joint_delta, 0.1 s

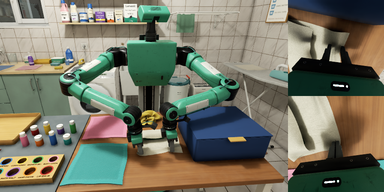R joints 78 32 -98 93 -96 67 -29, 596 -94 815, 0 18 -98, 100 1 0, 1. L joints 72 22 -90 92 -109 90 162, 572 62 814, 0 12 -99, 100 1 0, 29. Torso joints 626. Base. Camera 1259 -113 1391, -92 5 -39, 6 100 0

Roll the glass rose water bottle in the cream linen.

R498500499498500499499502 L499497499492504504496494 B500500500
